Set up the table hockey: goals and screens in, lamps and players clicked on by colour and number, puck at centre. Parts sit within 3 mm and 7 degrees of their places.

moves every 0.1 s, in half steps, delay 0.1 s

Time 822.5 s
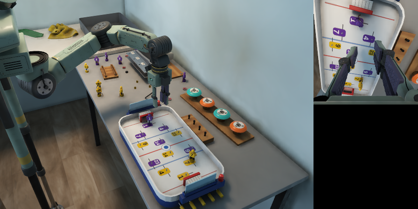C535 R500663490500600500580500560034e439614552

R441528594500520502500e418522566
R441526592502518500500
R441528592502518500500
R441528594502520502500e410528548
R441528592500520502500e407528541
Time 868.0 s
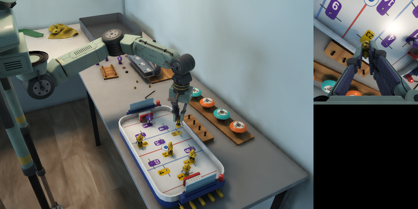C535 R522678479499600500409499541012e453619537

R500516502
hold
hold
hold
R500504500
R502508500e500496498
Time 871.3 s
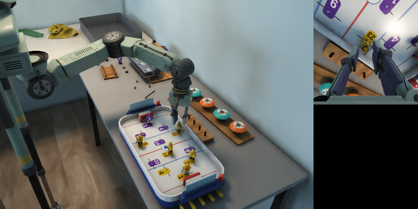C535 R522679480501600500409500541031e452619538

R495468560500488502500
R492498584502484500500
R491518592502482500500
R491526588500482500500e468512544
R494526576500484502500e470506536
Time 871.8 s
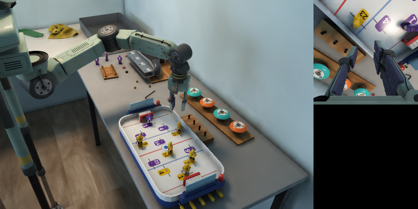C535 R521673499500600501404500529034e444617548

R494520556500490502500
R496514538502494500500
R500506520
R500502508
hold
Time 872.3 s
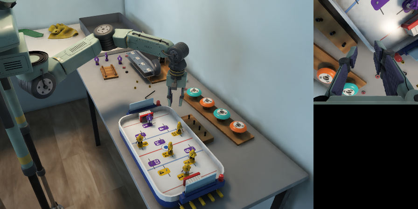C535 R520677510499600501402499522034e440617552

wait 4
R500500498
hold
hold
hold
B501501500
B504505500
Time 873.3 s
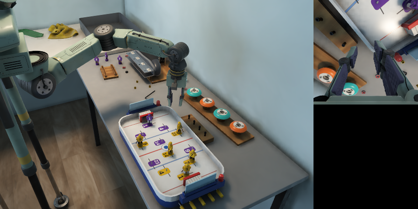C535 R520677509499600501402499522034e440617551

B511511500
B518518500
B525525500
B530531500
B535535500
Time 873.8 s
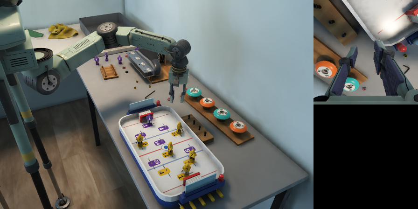C535 R523677518499600501402499522034e444617560

B539539500
B541541500
B542543500
B541542501
B540541501
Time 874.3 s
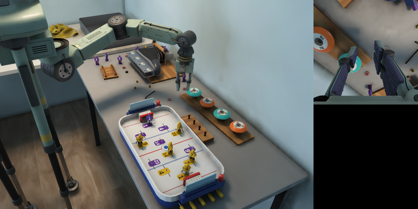C535 R533677548499600501402499522034e455617593

B538538500
B533533500
B529529500
B522523500
B516517500
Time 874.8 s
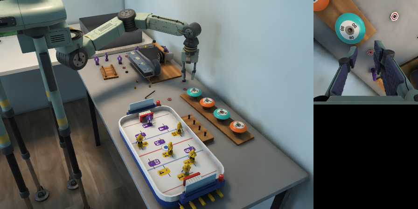C535 R541677570499600501402499522034e462617612

B509509500
hold
hold
hold
hold
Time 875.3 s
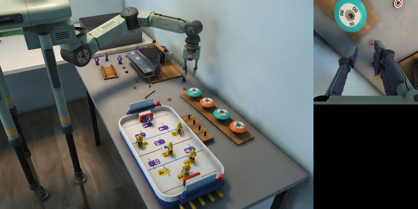C535 R543677576499600501402499522034e464617618

hold
R499500516500498500500
R497504532500496500500
R494512556500490500500
R493520572498486500500
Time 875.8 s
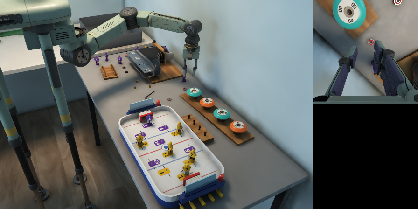C535 R543678580499600501402499520034e462618621

R492524586498482500500e467510532
R494524587498482500500e469508528
R494520576500482500500
R495518562500486498500
R497512544500492498500
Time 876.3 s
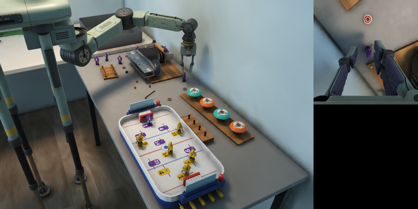C535 R541683599499600500400499506034e455621627

R496508530
R497504514
hold
hold
hold
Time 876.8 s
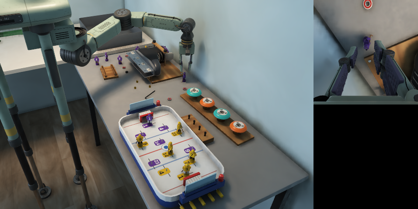C535 R541685606500600500400500502034e453623629

R500514500
R498530500
R498540500
R498540500e504512501
R500530500
R500520500
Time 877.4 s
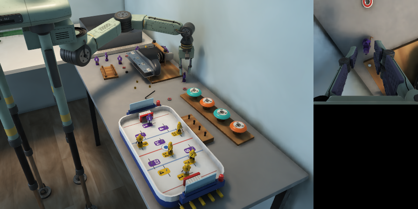C535 R540692606500600500400500502034e453626629

hold
hold
hold
R500500500500500500466
hold
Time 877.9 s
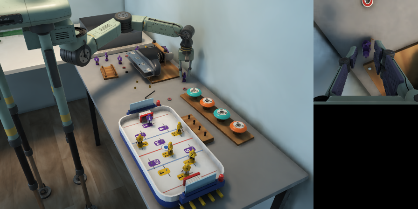C535 R540695606500600500400500502034e453627630

hold
hold
hold
hold
hold
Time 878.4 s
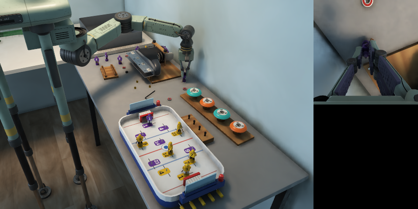C535 R540695606500600500400500502013e453627630

hold
R500488500
R500468500
R496442489
R492420472500502502500e500456492
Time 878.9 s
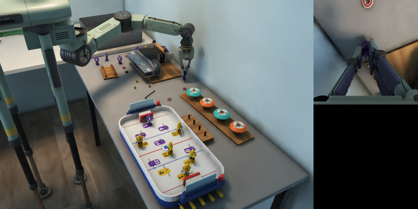C535 R540691606500600500400500502012e453626630

R487416448502506500500
R480426422500510500500
R473450404500512502500
R473468396500512502500e514474483
R471482387500514502500e519478479
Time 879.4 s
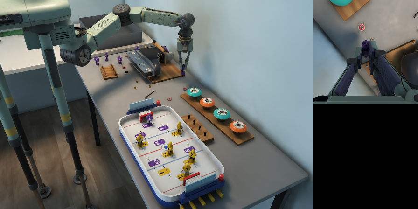C535 R535673589500600500400500509012e453616627

R471490389500514500500e521484478
R471496385498514500500e526490475
R471498389498512502500e531492470
R471498387498514502500e536492465
R471498389500514500500e537492461
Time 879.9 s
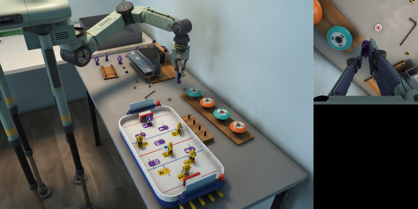C535 R527671560500600500402500521012e459611620

R471500389500514500500e540492455
R469500387500514500500e543496450
R471498387498512500500e542494446
R471498387498512500500e544494440
R471498387498514502500e543492434
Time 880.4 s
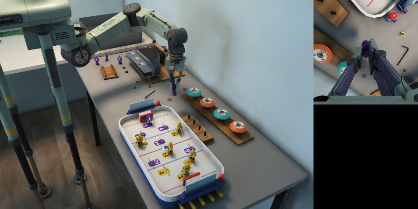C535 R519671528500600500406500534012e472609605

R471498389500514502500
R471498389500514500500
R469498387498514500500
R471498387498514500500
R469498387498512500500e529496410
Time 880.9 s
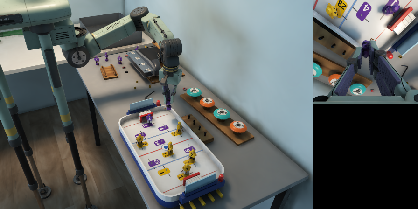C535 R511670499499600500411499545012e482609584

R471498387500512500500e524494407
R471498389498514500500e520500406
R470498391498514500500e516504405
R471498387498514498500e511506400
R471498387500514498500e506508395
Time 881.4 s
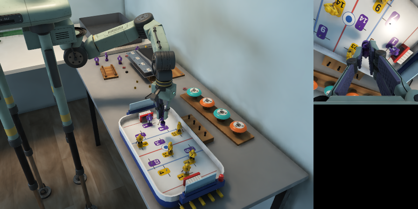C535 R503670470500600500417499556012e487609559

R469500387500514500500e498510393
R470502391498512500500e493512398
R471508387498512500500e488516395
R476522403498510500500e485520409
R478540420498508500500
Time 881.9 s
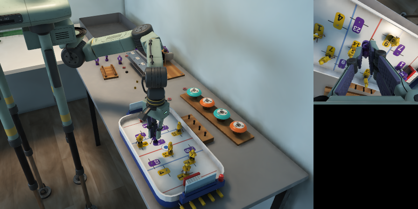C535 R496671444499600501423499564012e485611536

R488548450
R495544476
R499530494
hold
hold
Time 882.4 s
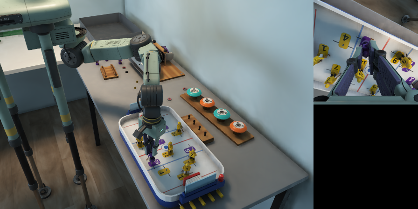C535 R493680435500600500425500566012e483618525

hold
R500500500
R498504500
R498510500
R498512500
R500512500
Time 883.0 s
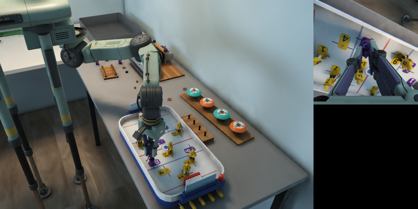C535 R493682435500600500425500566012e484619525

R500512500
R500512500
R502512500
R502510500500500498500
R502512500
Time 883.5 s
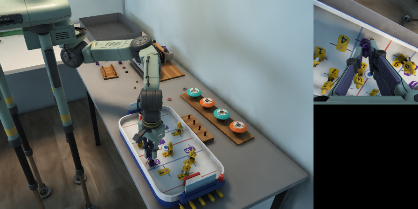C535 R493684435500600500425500566012e484620525

R502514500
R502518500
R502522500
hold
R502500498
hold
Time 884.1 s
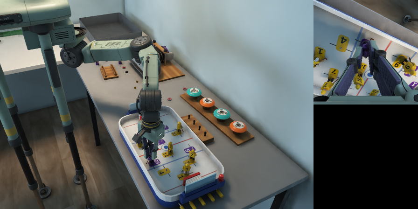C535 R493685435500600499425501566012e484620525

hold
hold
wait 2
R500500500
hold
hold
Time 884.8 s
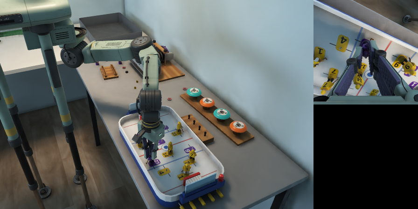C535 R493685435500600500424500566012e484620525

hold
hold
R500500500
hold
hold
R500500500500500500514
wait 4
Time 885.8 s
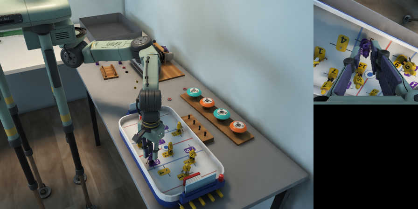C535 R493685435501600500424501565026e484620525

hold
R500496500
R502476500
R502454502
R501434516
R497430534500500500508e501462533
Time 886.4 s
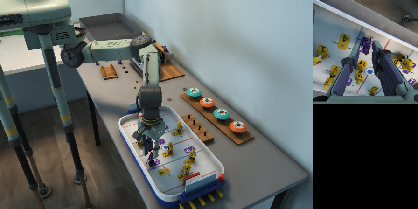C535 R493680435500600500424500566026e484619525

R494444566502502500500e509460565
R491462592e513466593
R489484608500502502500e514476607
R488496612500504502500
R487502616
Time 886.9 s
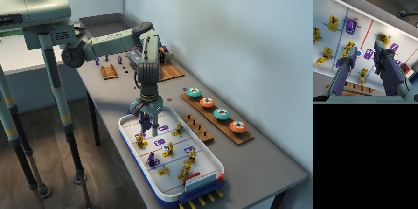C535 R491668453501600500425501567034e486610543

R487504616502504500500
R488504614502504502500e489494610
R488504612502504502500e481494606
R488504612502504502500e477498608
R487504616502504500500
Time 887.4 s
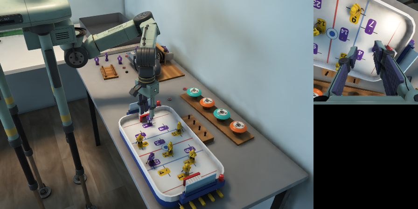C535 R488668485501600499428501569034e483608579

R487504616502504500500
R488504612502504502500
R490504614502504502500e447514605
R488504614502504502500e439514604
R488504612502504500500e432516600
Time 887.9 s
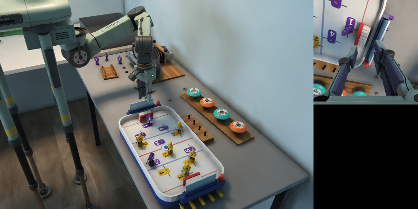C535 R485669512500600499430501572034e474611602

R488502612502504500500
R488504614502504502500
R488504614502504502500
R488504612500506500500
R488502614e397530572
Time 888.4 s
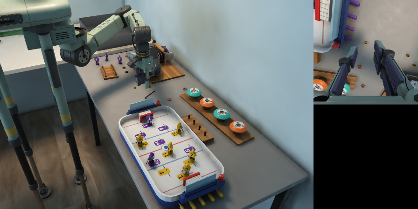C535 R482670540500600500433500574034e455617626

R488502614502504500500
R490502612502504500500
R490504614502504502500e389508540
R488504614502504500500e385492531
R486502612502504500500e395502522
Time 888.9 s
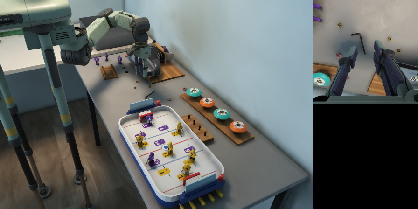C535 R480670570500600499436501577034e426625642

R489502610502504500500e401500514
R490504612502504500500e405488506
R488504614502504500500e412496502
R489502610500504500500e428514501
R488502612500504500500e431498496
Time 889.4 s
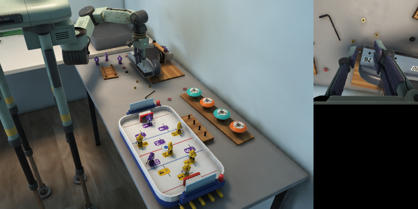C535 R476671599500600500439500579034e400624645

R488502612502504500500e439482491
R487502616502504500500e449488491
R491502610502504500500e464508496
R490504612502504500500e472514498
R488504612502504498500e480512498
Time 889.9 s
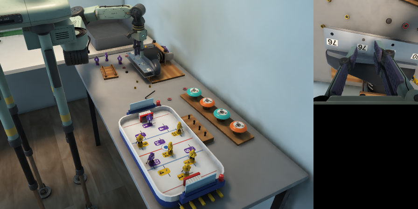C535 R474672628500600499442500581034e386624644

R488502612502504500500e484510499
R488502612502504500500e494508501
R491504610502504500500e502504500
R490504612e507506504
R490502612502504498500e514502503
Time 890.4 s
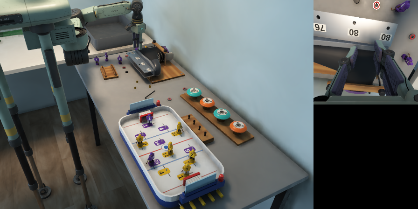C535 R470673658500600500445500584034e383627644

R490502612
R490504612502504500500
R493512611502504500500
R492522603502504500500e540504506
R495538583
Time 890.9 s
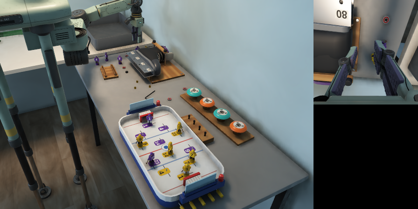C535 R467674687500600499448500585034e389629645

R498548559
R501548533
R503536513
R504516501
hold
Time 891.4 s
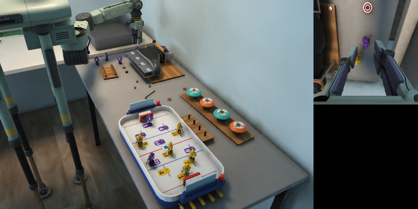C535 R466684701500600500449500586034e395633646

hold
R502500500
hold
R502504500500502500500
R500518500498510500500
R500534500498514500500
R500542500500512498500
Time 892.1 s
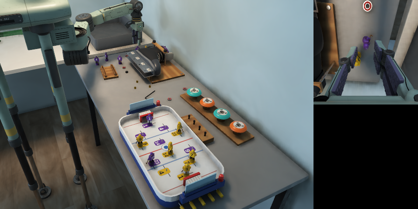C535 R466686701500600500451500587034e395634646

R500542500500506498500
R498532500500504500500e494508499
R500518500e500502500
R500508500
hold
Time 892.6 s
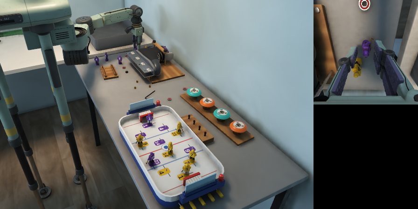C535 R466695701500600500457500590034e394638646

hold
R500498500500500500466
hold
hold
hold
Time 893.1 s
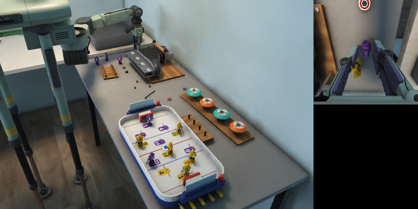C535 R466695701500600500457500590028e394638646

hold
hold
hold
hold
R500496500
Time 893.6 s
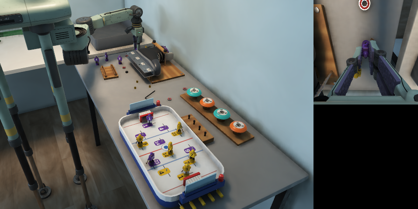C535 R466695701500600500457500590012e394638646

R500478500
R500452498
R500422492
R500404482500502500500e497448497
R502400464500504500500e487442493
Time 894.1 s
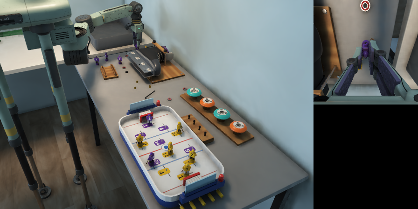C535 R466683699500600500457500590012e394632646

R504404444500506500500
R507420420498508500500
R508438404498510500500e470456489
R508462395498510502500e466452485
R509478390498510502500e470466487
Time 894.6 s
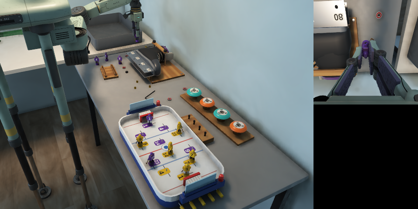C535 R467664684501600501462500592012e388622644

R511492384498512500500e473482490
R509498383498512500500
R509500381498510500500
R511502382498510500500e494496499
R511502382496510499500e502490498
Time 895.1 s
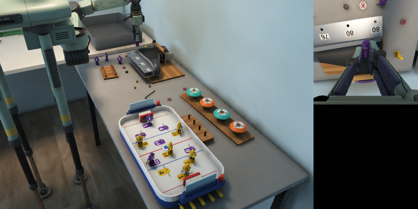C535 R470661652501600501472499596012e381616641

R511500384498510502500e508490500
R510500386498510502500e516490501
R511502384498512500500e522488501
R511500384498510500500e528486502
R511500384498510500500e538484502
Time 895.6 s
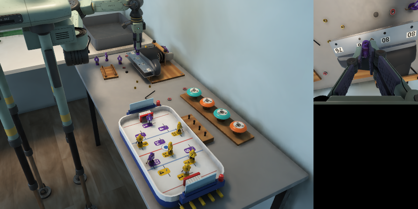C535 R472661625500600501480499598012e384613641

R511500382498510500500e550488505
R511500382498512500500e562496507
R511500382498512500500e571490503
R511500384498510500500e575478496
R511500382498510500500e582470489
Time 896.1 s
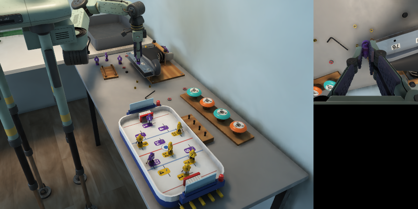C535 R474661595500600501489499599012e397610642

R511500384496510499500e593484487
R511500384496510499500e604494483
R511500382498510500500e623510479
R509500381498510500500e628508468
R509500383498510500500e630514458
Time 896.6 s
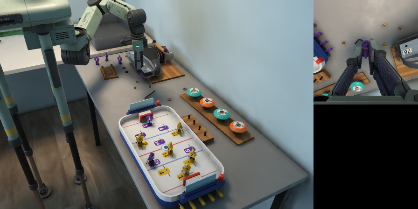C535 R476661561500600501499499600012e430606635

R511500384498512500500e623500442
R511500384498512500500e623506432
R511500382498510500500e617506421
R508500385498510500500e602498414
R510498386498510500500e596504406
